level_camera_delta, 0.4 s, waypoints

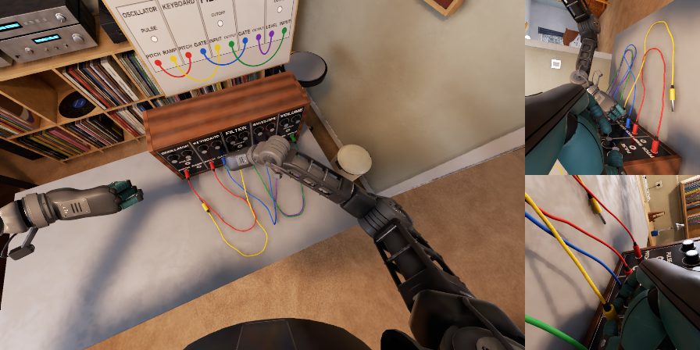R -99 607 306, -21 81 55, -93 0 -36, 4, tips 18 32 107, 18 58 108, 7 45 63, -10 43 56. L -346 438 137, 4 75 66, -100 1 6, 14, tips 17 -27 107, 17 -67 108, 6 -43 75, -10 -40 66. Base. Head -5 68. Camera 1516, 0 93 37, 100 0 0

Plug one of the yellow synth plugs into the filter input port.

R505500488500500500507t500495500i500505500m500500500r500500500 L500501500500500500501t500500500i499501500m500500500r500500499 B500500500
